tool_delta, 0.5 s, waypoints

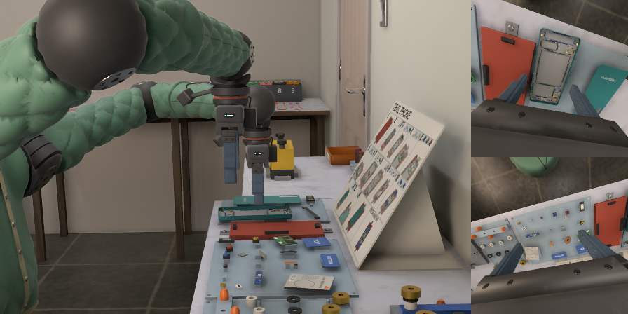R -12 260 1238, 0 100 -1, 4 1 100, 110. L 41 386 1557, 0 100 1, -3 -1 100, 84. Camera 1269, 0 19 98, 100 3 0

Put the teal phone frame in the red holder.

R516521516500500498500 L500500500500500500500
